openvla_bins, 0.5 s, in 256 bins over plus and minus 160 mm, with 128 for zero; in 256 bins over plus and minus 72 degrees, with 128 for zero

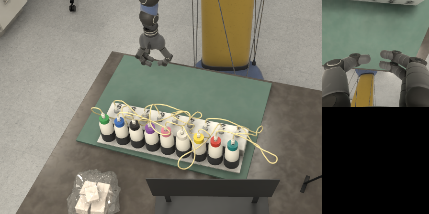R -25 -191 1965, 8 64 76, -95 -18 25, 21, tips 0 -23 158, 15 21 160, -15 21 160. Base. Camera 1548, -8 -64 -77

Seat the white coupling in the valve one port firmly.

139 108 91 124 127 129 38 128 128 128 128 128 128 128 128 128 128 128 128
